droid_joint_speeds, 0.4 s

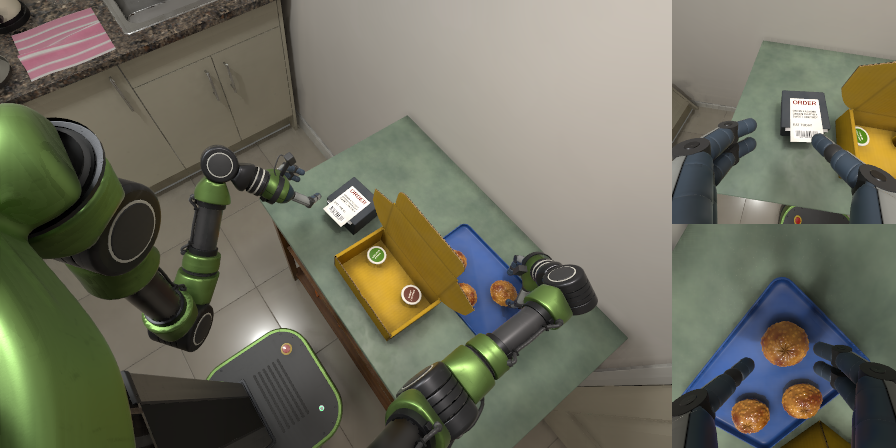R joints 0 40 55 30 -70 127, 743 -170 936, -1 -1 -100, -66 -75 2, 64, tips 0 -41 145, 12 40 147, -12 40 147. L joints 39 -16 140 60 -104 65, 430 314 1065, 70 5 -71, 8 -100 0, 59, tips 0 39 145, 12 -37 147, -12 -38 147. Torso joints 688. Base. Camera 223 -109 1830, 25 35 -90, 83 -56 1

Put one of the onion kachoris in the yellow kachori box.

[0.00, 0.03, -0.36, 0.08, 0.28, -0.19, 0.39, 0.000, 0.000, 0.000, 0.000, 0.000, 0.000, 0.000, 0.000, 0.000, 0.00, 0.00, 0.00, 0.00, 0.00, 0.00, 0.53, 0.000, 0.000, 0.000, 0.000, 0.000, 0.000, 0.000, 0.000, 0.000, 0.000, 0.000, 0.000, 0.000]
